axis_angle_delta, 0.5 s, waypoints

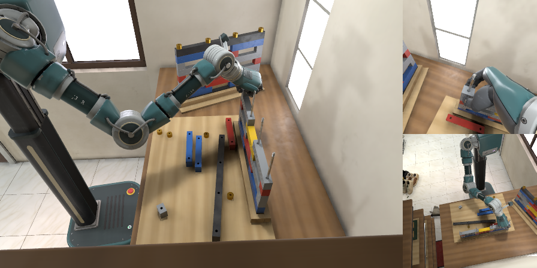R 695 -60 211, 8 41 -91, 98 -18 1, 21, tips 15 28 124, 24 64 126, 6 64 125, -10 43 56, -22 42 51. Base. Camera 417 -797 743, 11 71 -70, 99 -17 -2

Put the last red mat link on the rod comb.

position: -0.1 0.0 0.0; rotation: -0.12 -0.07 0.99 0.5; gripper: 3.4; thumb: 0.0 -0.6 0.0; index: 0.0 0.7 0.0; middle: 0.0 0.7 0.0; ring: 0.0 -0.2 0.6; little: 0.1 -0.3 0.4
base: -0.1 0.0 0.0
